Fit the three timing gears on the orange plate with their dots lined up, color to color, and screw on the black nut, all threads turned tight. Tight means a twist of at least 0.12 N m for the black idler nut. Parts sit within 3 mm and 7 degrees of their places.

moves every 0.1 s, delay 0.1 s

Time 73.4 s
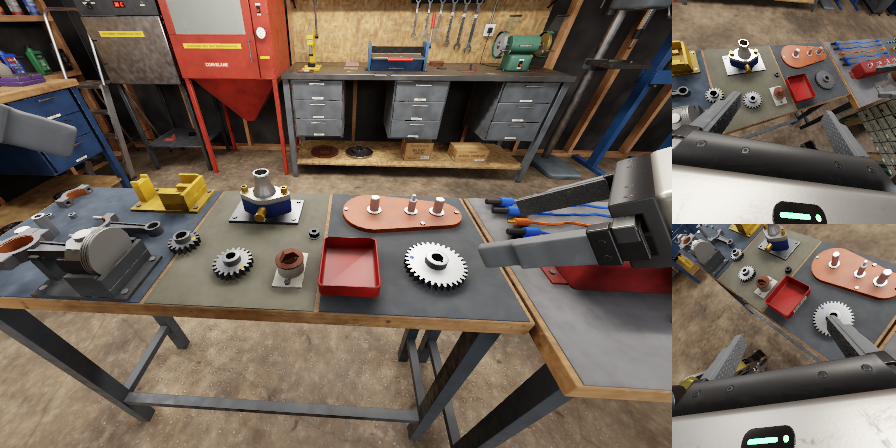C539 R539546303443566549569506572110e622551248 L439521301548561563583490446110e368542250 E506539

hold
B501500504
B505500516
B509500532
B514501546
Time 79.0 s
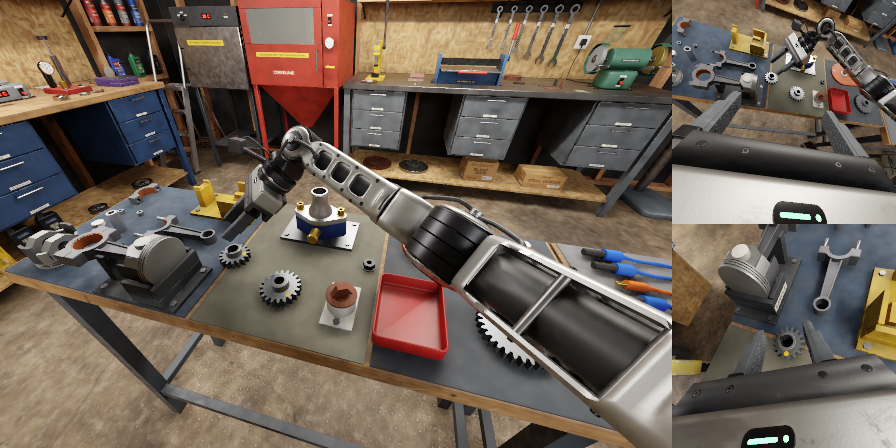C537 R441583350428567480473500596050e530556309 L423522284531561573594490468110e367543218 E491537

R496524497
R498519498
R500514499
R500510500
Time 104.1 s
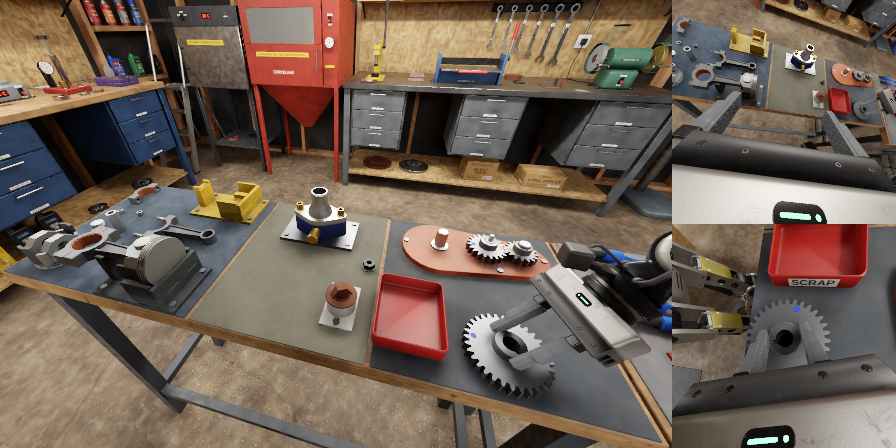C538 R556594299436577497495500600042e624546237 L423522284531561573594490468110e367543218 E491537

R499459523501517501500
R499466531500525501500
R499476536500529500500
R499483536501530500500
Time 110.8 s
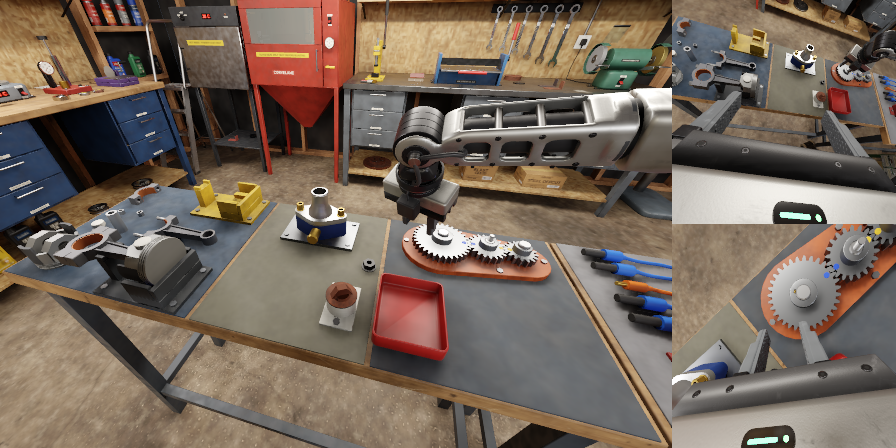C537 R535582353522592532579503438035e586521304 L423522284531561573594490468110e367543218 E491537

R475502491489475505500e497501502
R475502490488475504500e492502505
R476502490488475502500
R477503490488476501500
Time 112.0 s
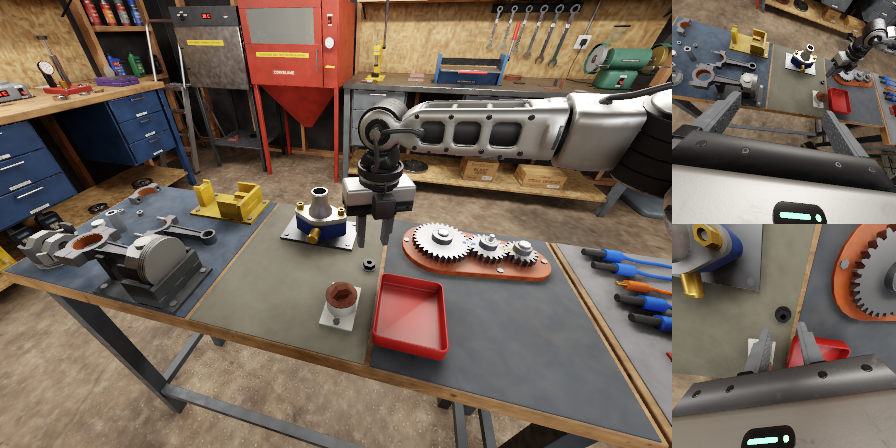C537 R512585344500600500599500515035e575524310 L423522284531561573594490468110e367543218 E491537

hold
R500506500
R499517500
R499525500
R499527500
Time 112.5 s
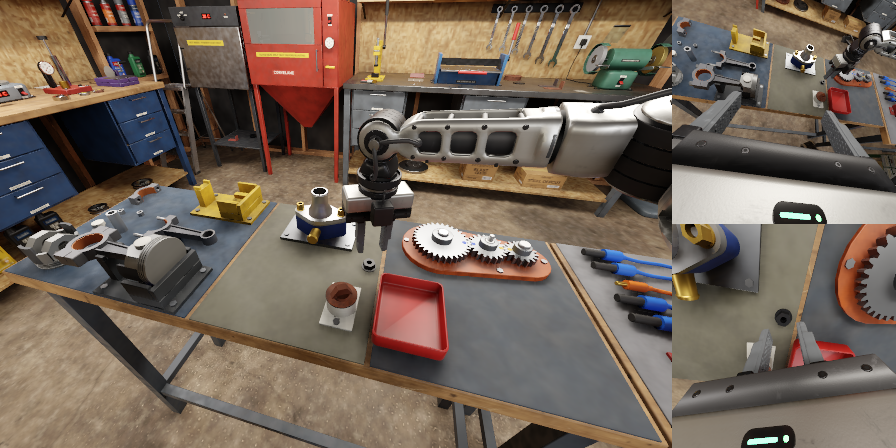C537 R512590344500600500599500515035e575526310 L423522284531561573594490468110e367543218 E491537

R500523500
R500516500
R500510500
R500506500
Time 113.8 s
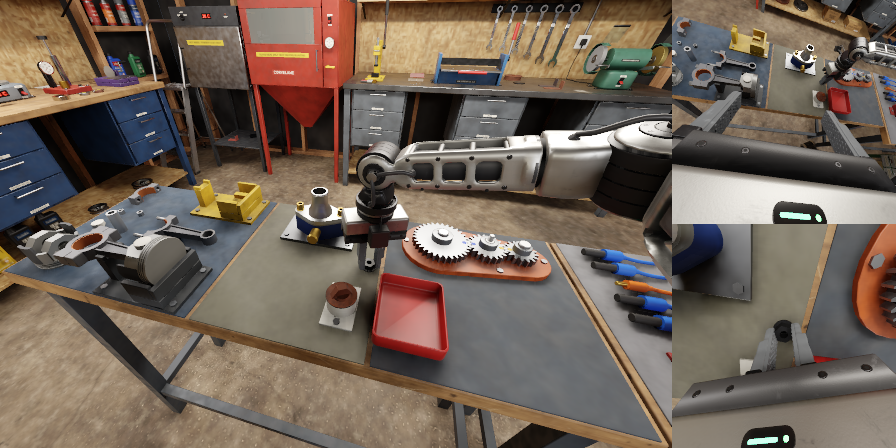C537 R512601344500600500599500514021e575531311 L423522284531561573594490468110e367543218 E491537

R500494500500500500490
R503484500500497500500
R507471501500491500500
R512467502500484500500
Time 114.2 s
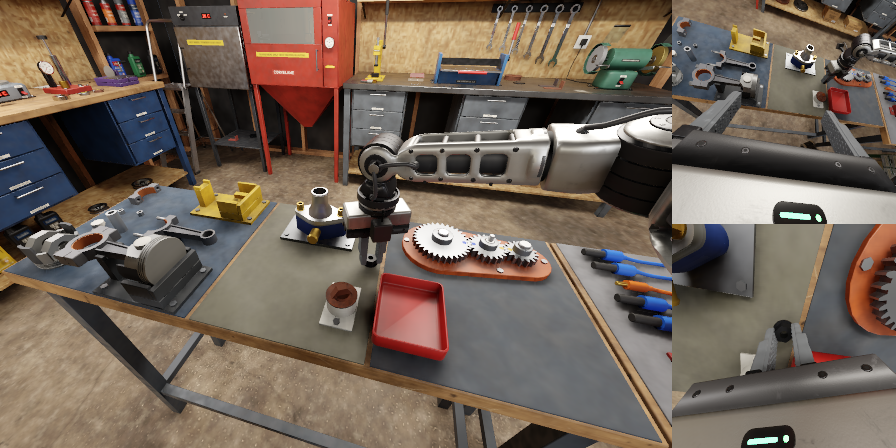C537 R513595344500600500598500518021e575530310 L423522284531561573594490468110e367543218 E491537

R518474502499477500500
R522482502499473500500
R523486503500471500500
R523490503500471499500e514495492
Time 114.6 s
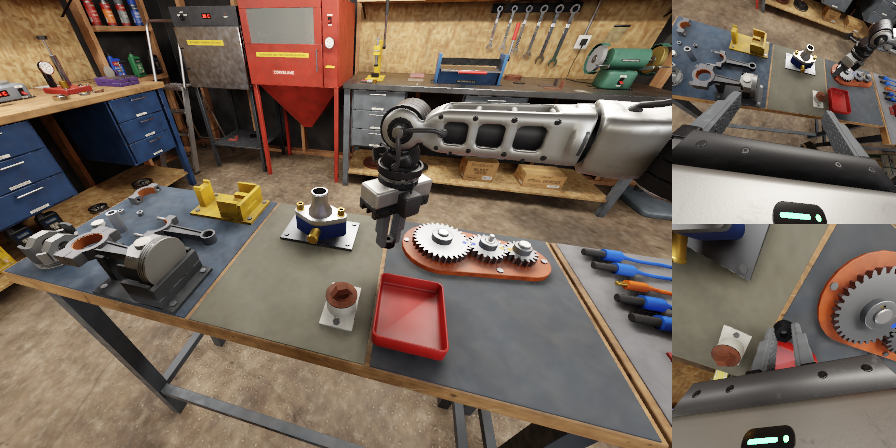C537 R521585345499600500586501552021e581526307 L423522284531561573594490468110e367543218 E491537

R522492503500471499500e513495492
R522494503500471500500
R523495502500471500500
R523495502500471500500
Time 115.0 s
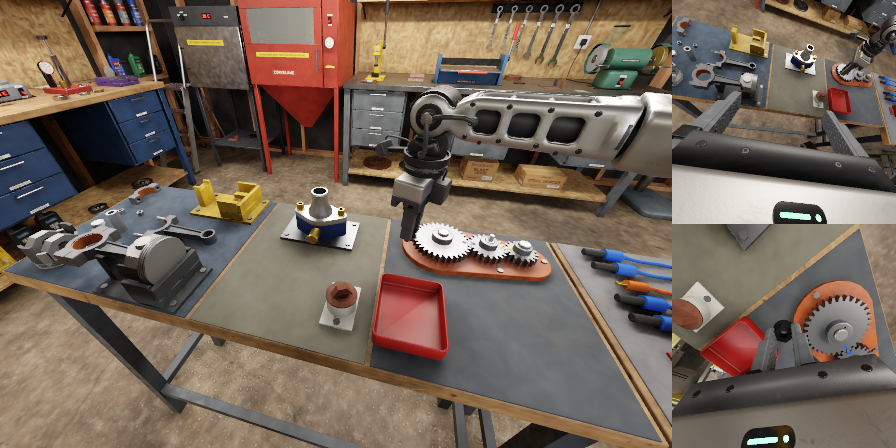C537 R531581346500600500555500584021e588524304 L423522284531561573594490468110e367543218 E491537

R522496503500471500500
R522497503499471500500
R522497503499471499500
R522497503500471500500
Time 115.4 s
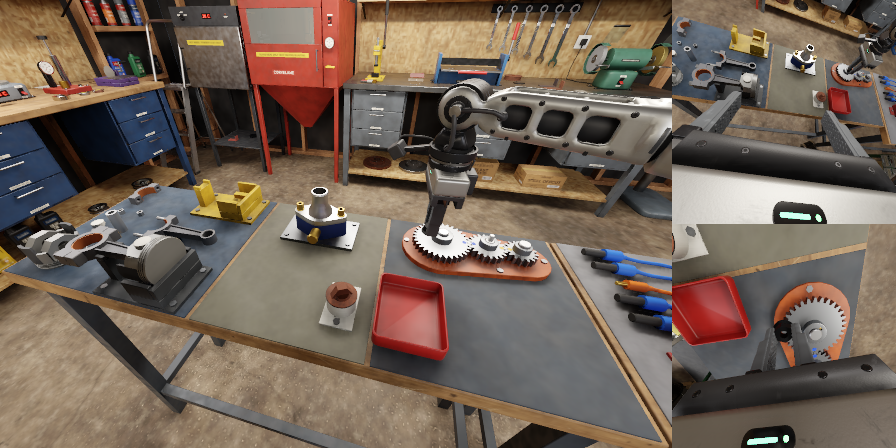C537 R541579348500600499513501599021e594526300 L423522284531561573594490468110e367543218 E491537

R523498503500471500500
R523498503500471500500
R522498503500471500500
R522498503500471500500e509500492
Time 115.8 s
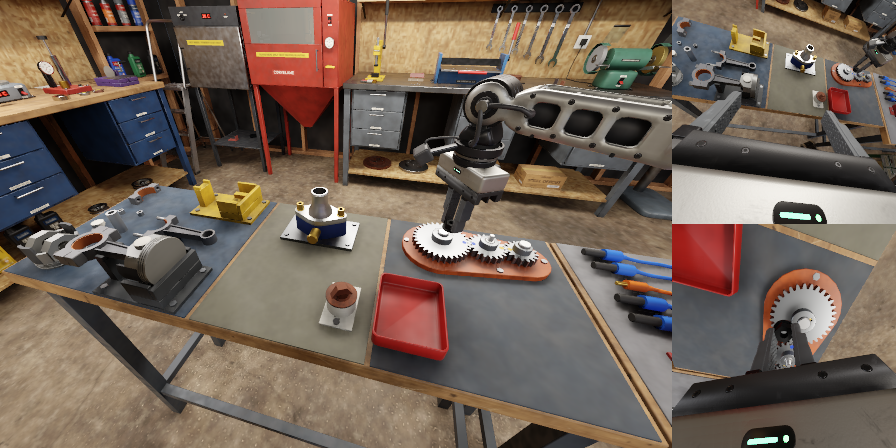C537 R551578349500600499469501595021e599527296 L423522284531561573594490468110e367543218 E491537

R522499502500471500500e509498491
R523499502500471500500
R522499503500471500500
R522500503500471500500
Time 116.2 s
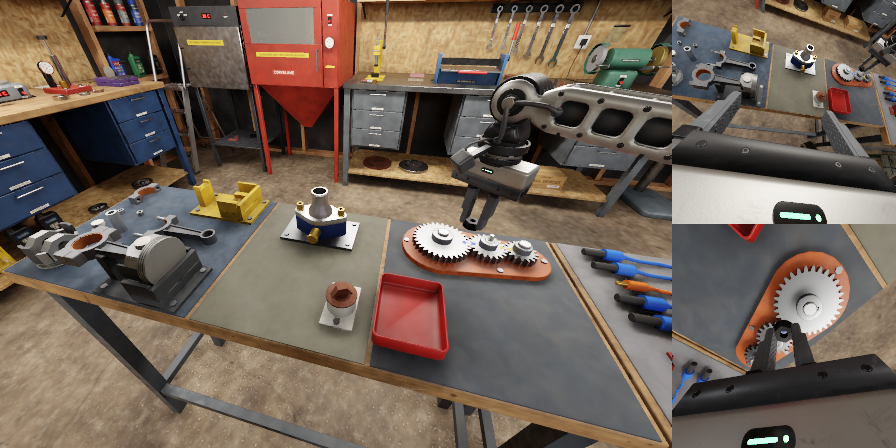C537 R561578350500600500431500572021e603527293 L423522284531561573594490468110e367543218 E491537

R522501503500471499500
R521501503500474499500
R518502502500478500500
R513502501500483500500
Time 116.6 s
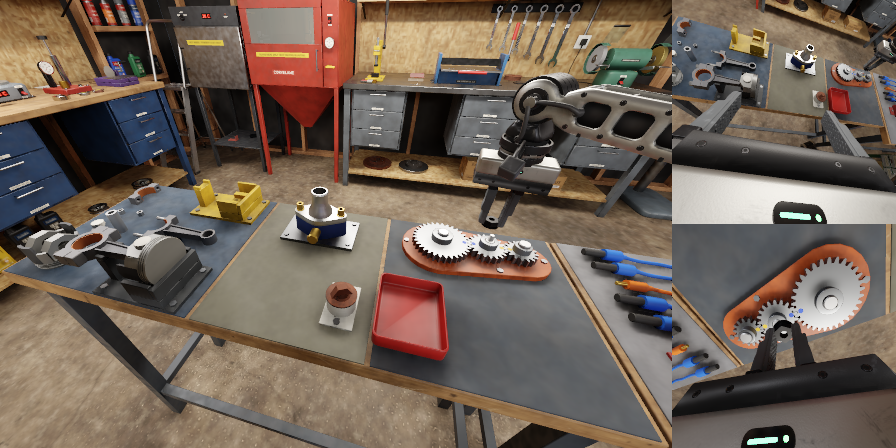C537 R571578352501600500408501539021e606528290 L423521284531561573594490468110e367543218 E491537

R508502501500489500500
R504501501500494500500
hold
hold
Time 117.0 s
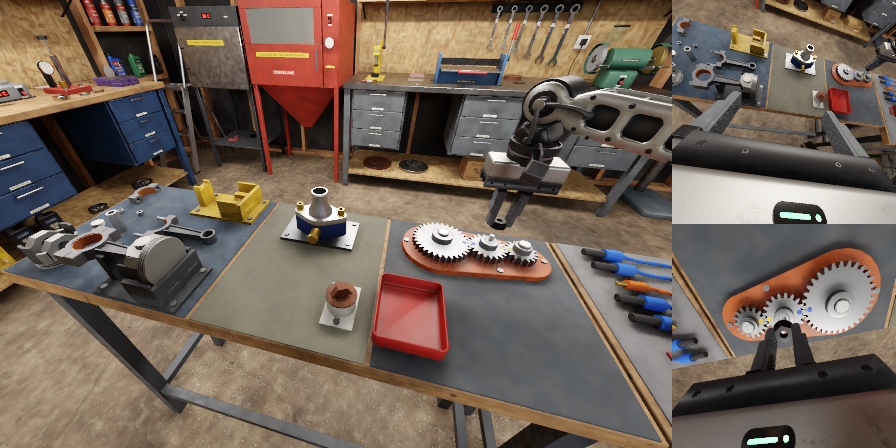C537 R574579352501600500403501524021e607529289 L423521284531561573594490468110e367543218 E491537

R500500500500500500500
hold
R500503500
R500509500
R500513500
R500514500500500501500
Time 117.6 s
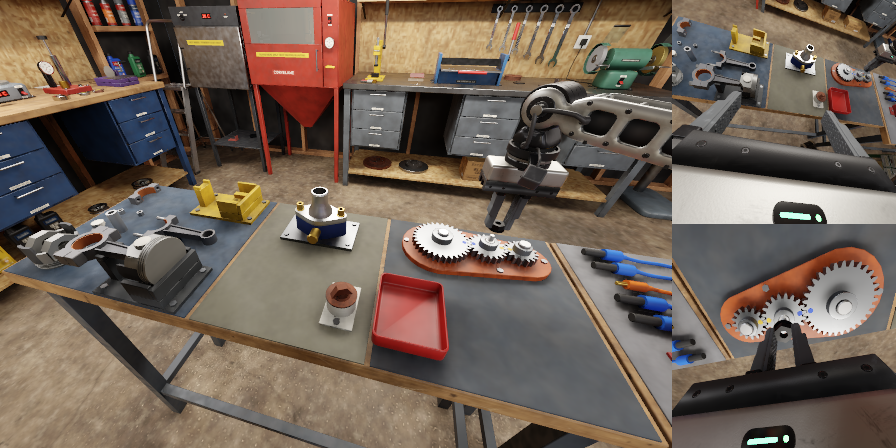C537 R574583352501600500403501524021e607530289 L423522284531561573594490468110e367543218 E491537

R500512500
R500509499
R500507500
R500505500
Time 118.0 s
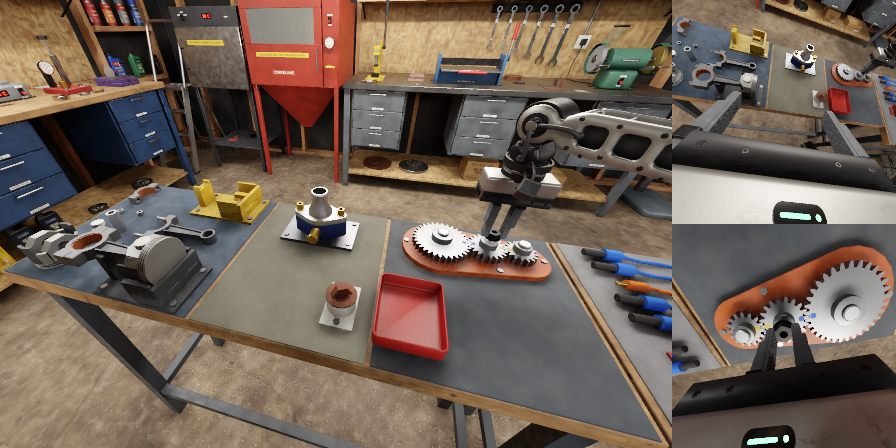C537 R574587352500600500403500524021e608532288 L423521284531561573594490468110e367543218 E491537

R500503500
hold
R500502500500510500500
R500502500500530500500
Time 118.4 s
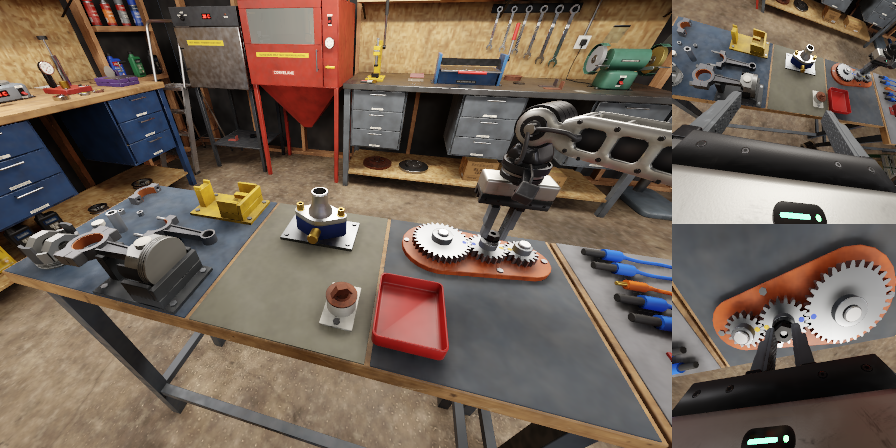C537 R574587352500600500405500530021e608532288 L423522284531561573594490468110e367543218 E491537

R501502500500545500500e500498500
R501502500500552500500
R500502500500555500500
R500502500500556499500
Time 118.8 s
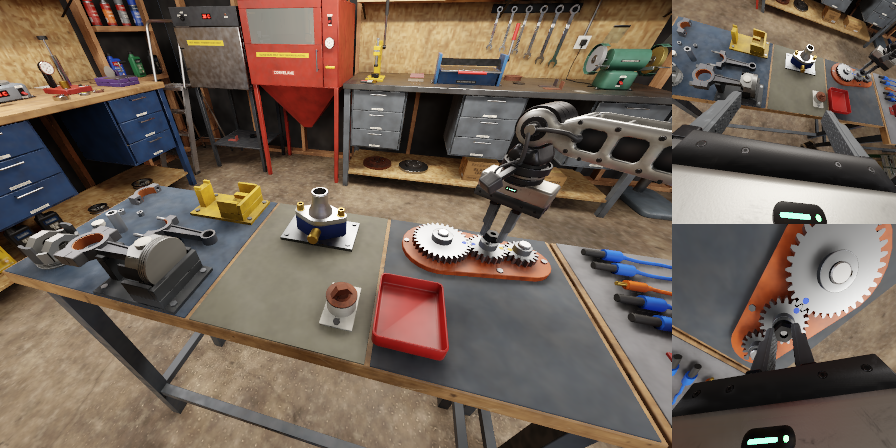C537 R574587352500600500451500587021e608532288 L423522284531561573594490468110e367543218 E491537

R500502500500556500500e500498500
R500502500500556500500
R500502500500556500500
R500502500500556500500
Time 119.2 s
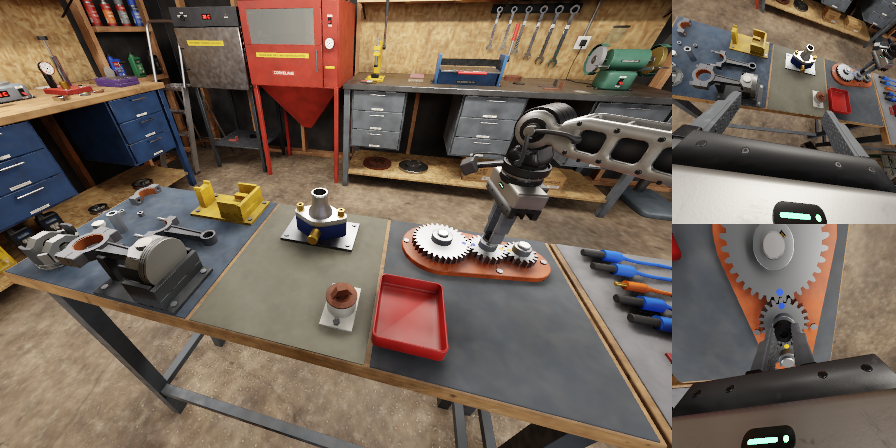C537 R574588352500600500522500597021e608532288 L423522284531561573594490468110e367543218 E491537

R500502500500556500500
R500502500500556500500e499497501
R500502500500556500500
R500502501500556500500
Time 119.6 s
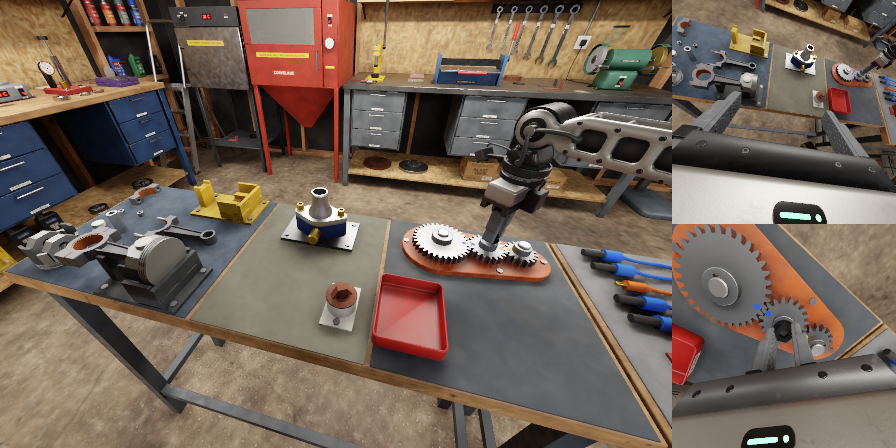C537 R574588352500600500588500548021e608531288 L423522284531561573594490468110e367543218 E491537

R500502501500556500500
R501502501500556500500
R501502501500556500500e499497501
R501502501500556500500
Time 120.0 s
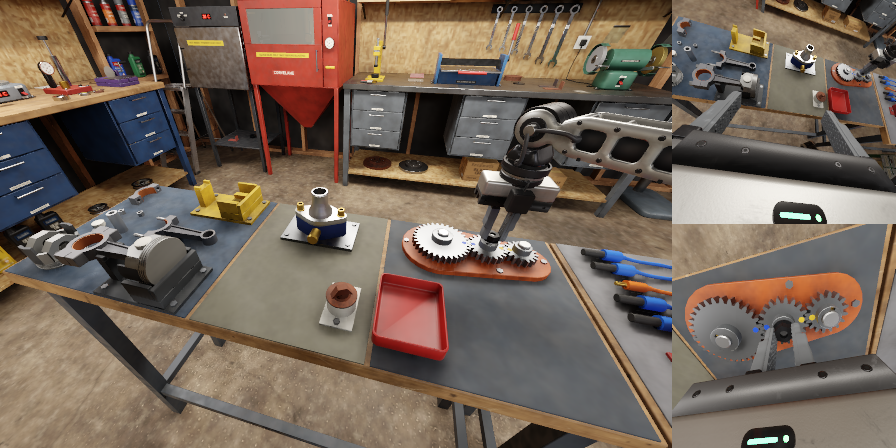C537 R574588352500600500590500456021e608530288 L423522284531561573594490468110e367543218 E491537

R501502501500556500500
R501502501500557500500
R501502501500557500500
R501502500500556500500
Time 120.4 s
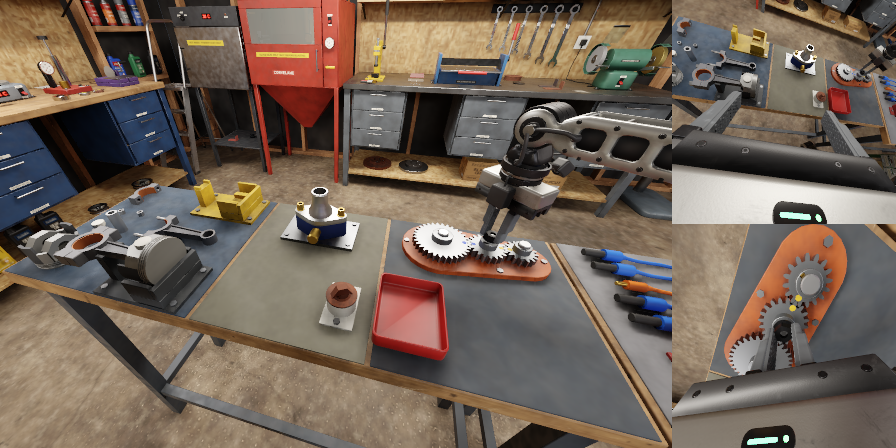C537 R574588352500600500536500407021e608530288 L423522284531561573594490468110e367543218 E491537

R501502500500554500500e500498500
R501502500500551500500
R501502500500538500500
R501502500500518500500
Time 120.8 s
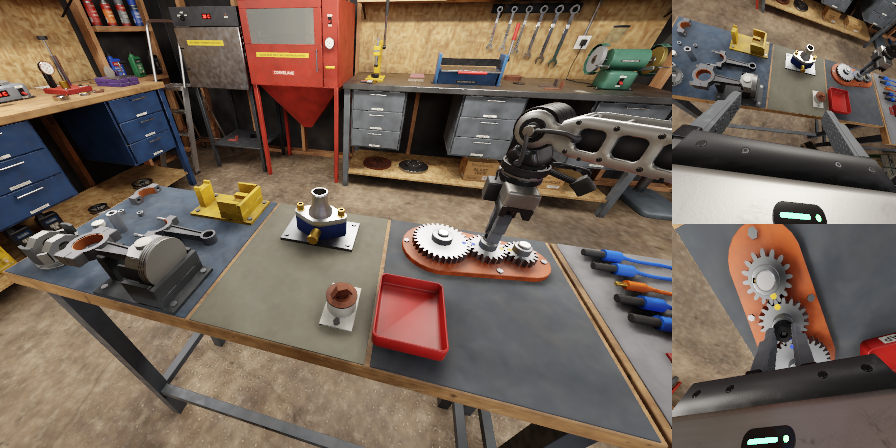C537 R574588352500600500461500408021e608530288 L423522284531561573594490468110e367543218 E491537

hold
hold
R501502500500500500513
hold
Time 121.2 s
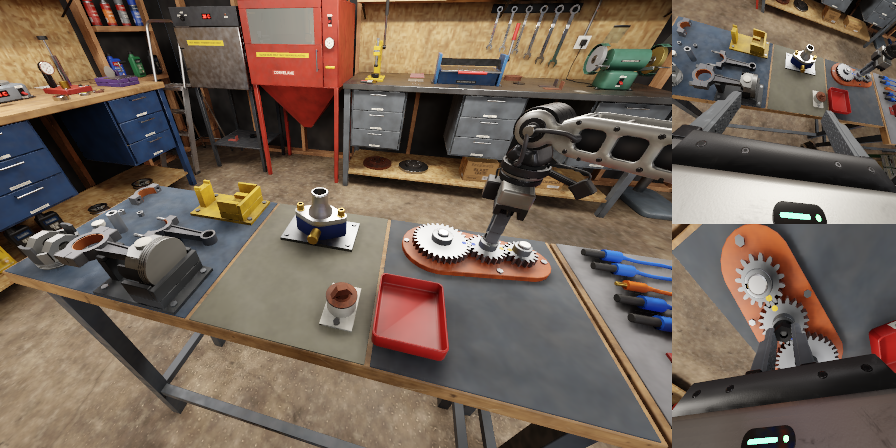C537 R574588352500600500453500412026e607530288 L423522284531561573594490468110e367543218 E491537

hold
hold
R499500500500496500500
R500500500500480500500
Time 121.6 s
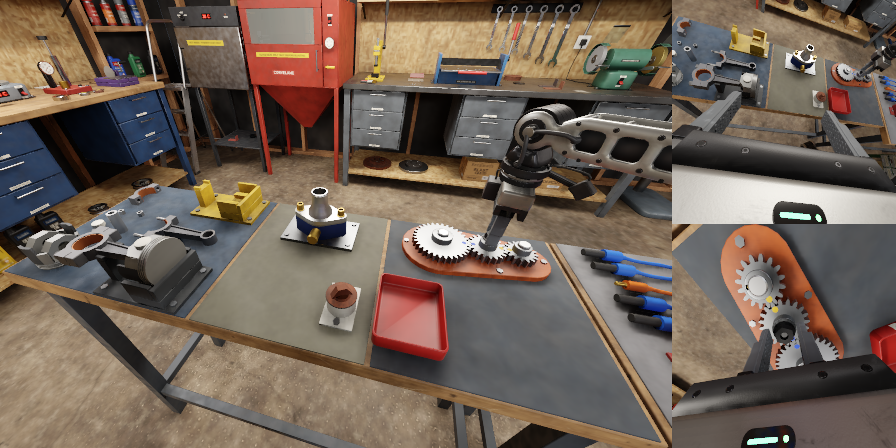C537 R574588352500600500453500411034e608530288 L423522284531561573594490468110e367543218 E491537

R500500500500461500500
R500500500500450500500
R500500500500446500500e499498501
R501499500500445500500
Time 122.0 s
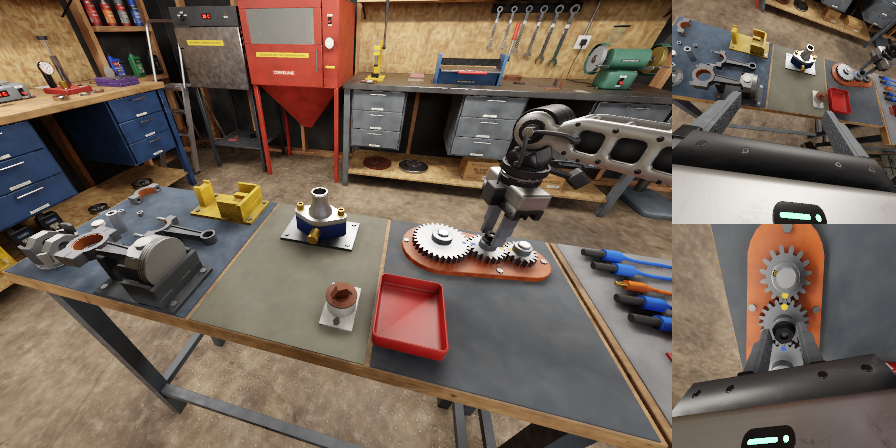C537 R574588352500600500513500401034e607531288 L423522284531561573594490468110e367543218 E491537

R500499500500444500500
R500500500500444500500
R500500500500444500500
R501500500500444500500e500498500
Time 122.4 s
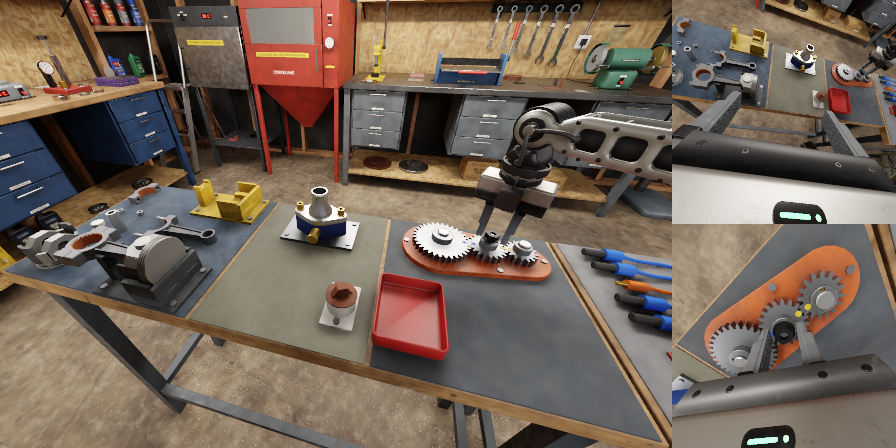C537 R574588352500600500589500454034e607531288 L423521284531561573594490468110e367543218 E491537

R501500500500444500500
R500499500500444500500
R500500500500444500500
R500500500500444500500
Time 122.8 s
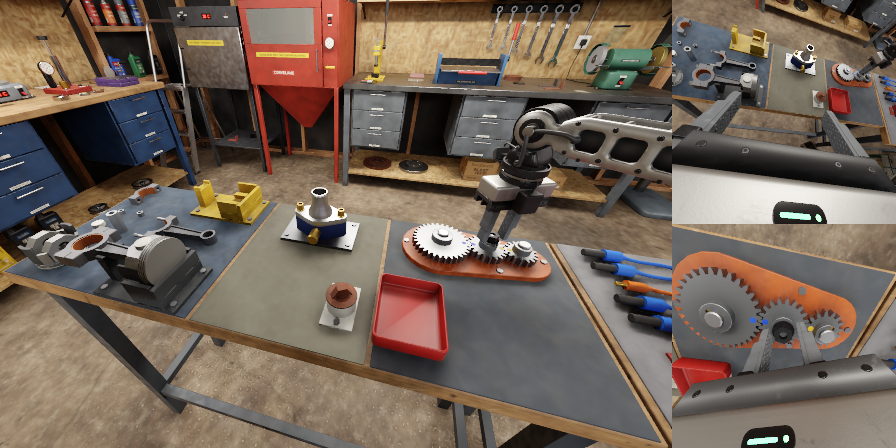C537 R574588352500600500596500527034e607531288 L423522284531561573594490468110e367543218 E491537

R500500500500444500500
R500500500500443500500e500499500
R500500500500443500500
R499499500500444500500
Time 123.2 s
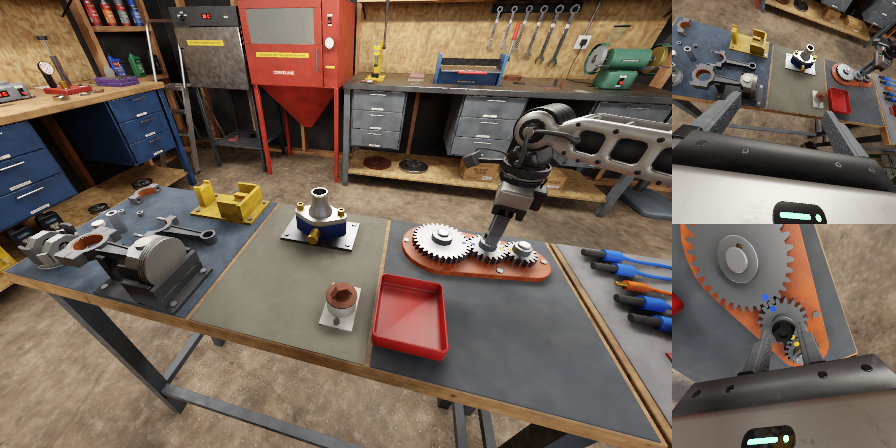C537 R574588352500600500542500591034e608531288 L423522284531561573594490468110e367543218 E491537

R500500500500444500500
R500500500500444500500
R500500500500444500500e499498501
R500500500500444500500
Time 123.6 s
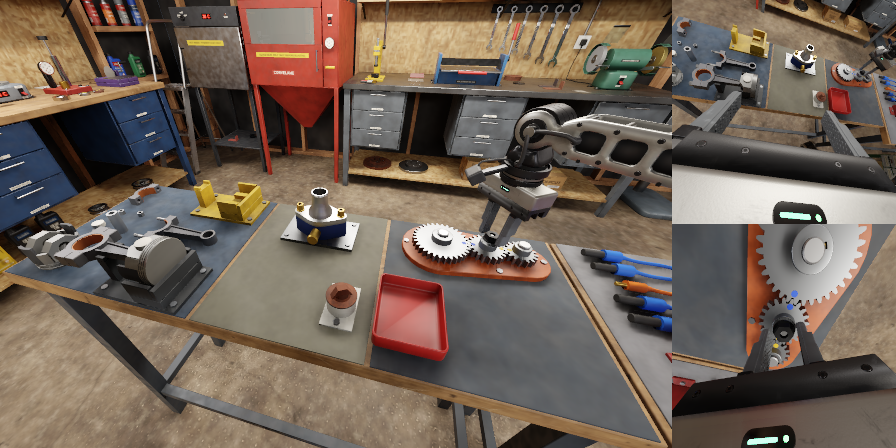C537 R574588352500600500459500591034e608532288 L423522284531561573594490468110e367543218 E491537

R500499501500444500500
R500500500500444500500
R500500500500447500500
R500500500500460500500
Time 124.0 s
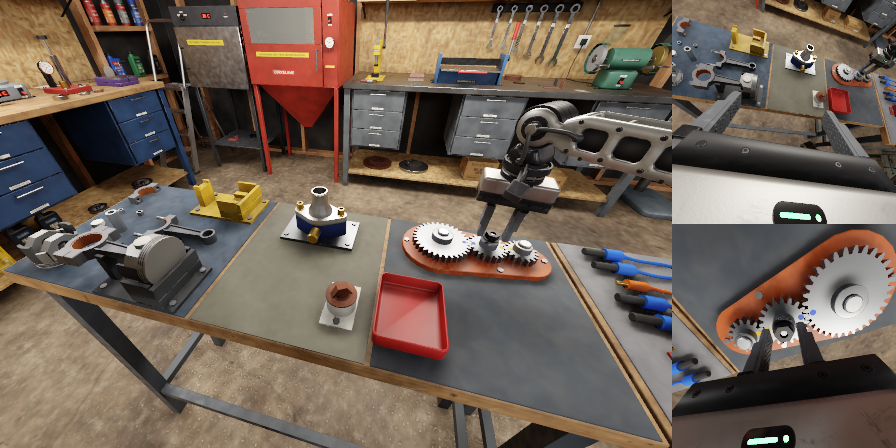C537 R574587352500600501404499529034e608532288 L423521284531561573594490468110e367542218 E491537

R500500500500475500478
R500500500500488500500
hold
hold
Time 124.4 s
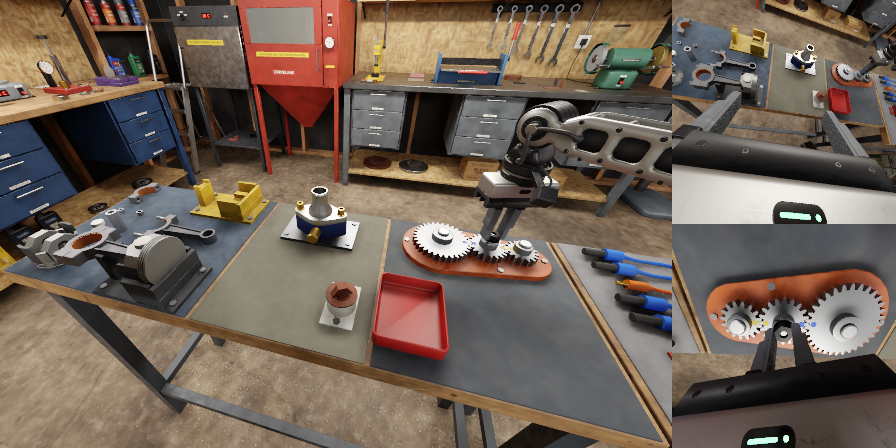C537 R574587352499600501400499496021e608532288 L423521284531561573594490468110e367542218 E491537

R501500500500504500500
R501500500500521500500e499495501
R501500500499541500500
R500500500500552500500
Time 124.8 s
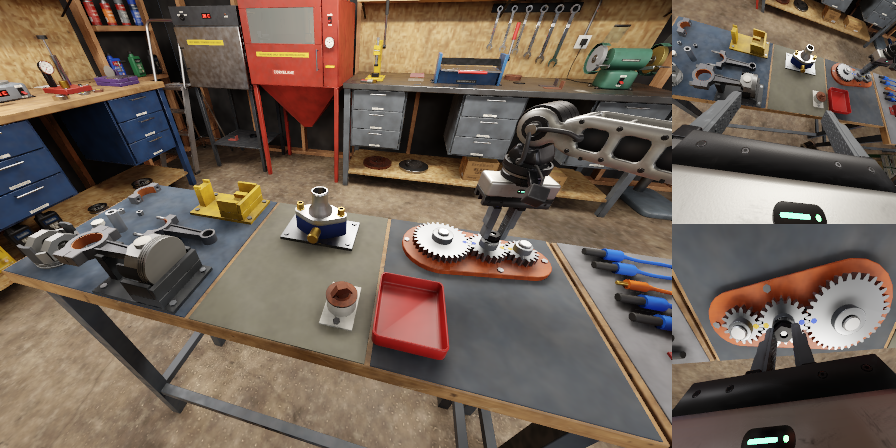C537 R574587352499600501402499519021e608531288 L423521284531561573594490468110e367542218 E491537

R500500500500557499500
R500500500500558500500
R500500500500558500500
R500500500500559500500
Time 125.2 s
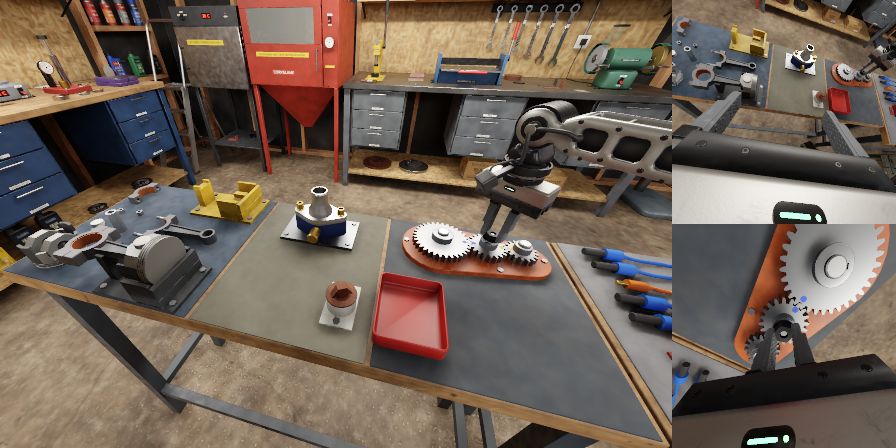C537 R574587352500600500460500592021e608531288 L423521284531561573594490468110e367542218 E491537

R500500500500559500500e499496501
R500500500500558500500
R500500500500558500500
R500500501500559500500
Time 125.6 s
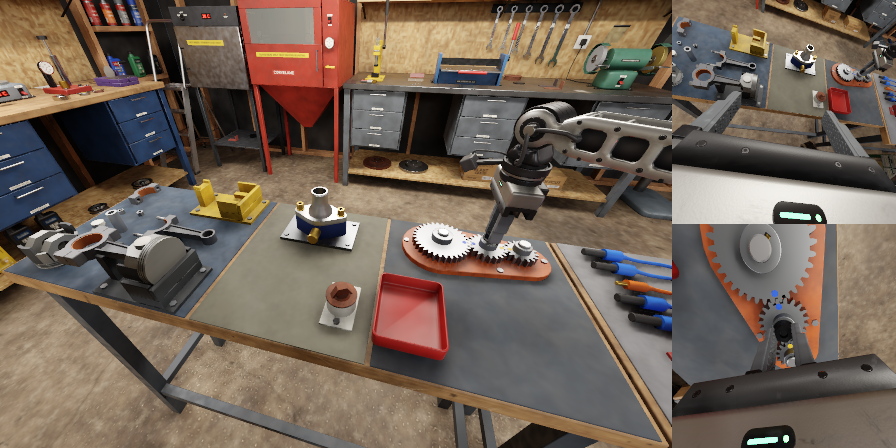C537 R574588352500600500547500588021e608531288 L423521284531561573594490468110e367543218 E491537

R500500501500559500500
R500500501500558500500
R500500501500558500500e500495499
R500500501500559500500
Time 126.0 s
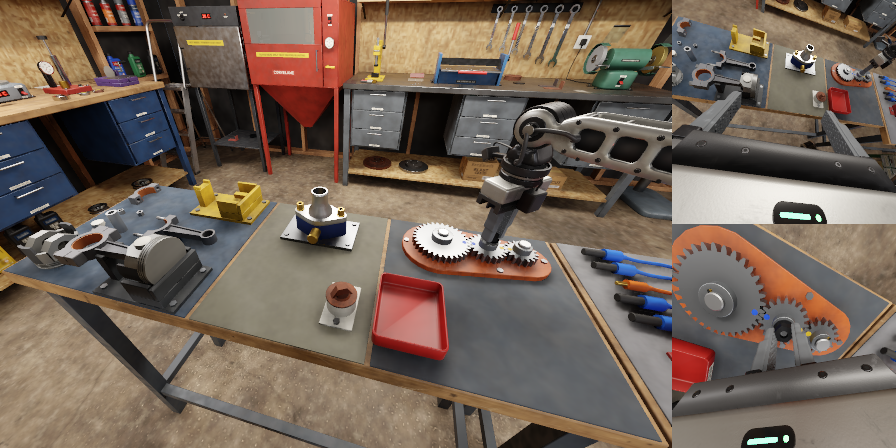C537 R574588352500600499595500530021e607531288 L423521284531561573594490468110e367543218 E491537

R501500501500559500500
R501500501500559500500
R501500501500559499500
R501500501500558499500
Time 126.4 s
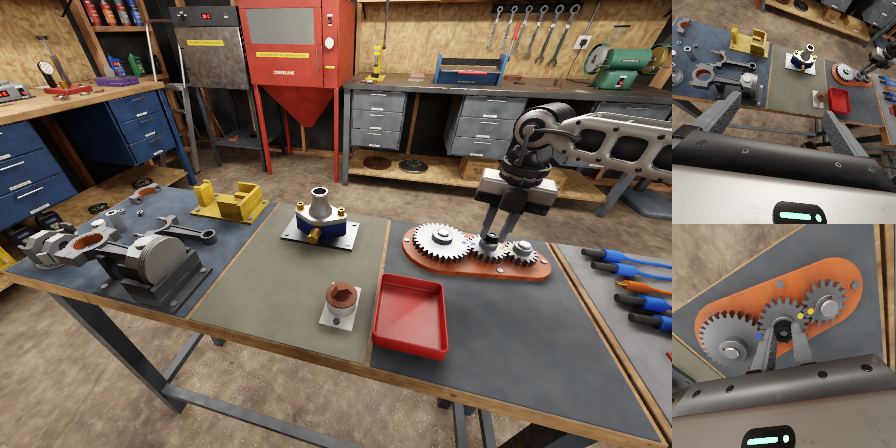C537 R574588352500600499583500444021e607530288 L423522284531561573594490468110e367543218 E491537

R501500501500558500500
R501500501500559500500e499497501
R501500501500558499500
R501500500500555499500
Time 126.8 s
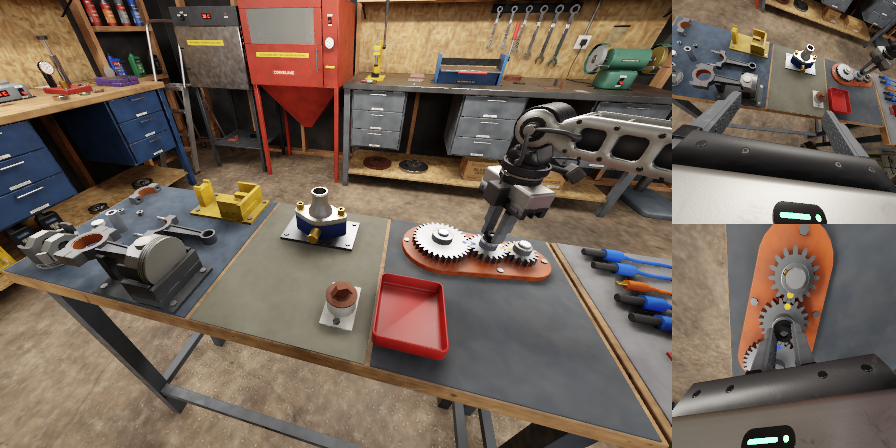C537 R574588352499600500508500400021e607530288 L423521284531561573594490468110e367543218 E491537

R501500500500548500500
R501500500500529500500
R501500500500510500500
hold
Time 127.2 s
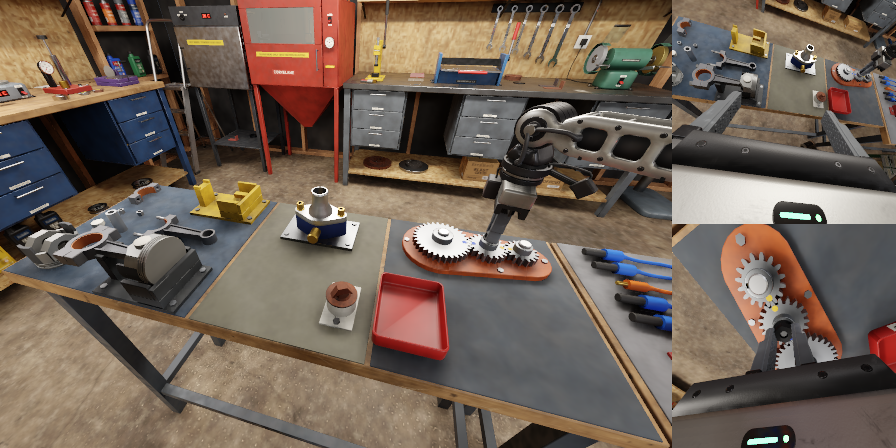C537 R574588352499600500453500412021e608530288 L423521284531561573594490468110e367542218 E491537

hold
R501500500500500500513
hold
hold
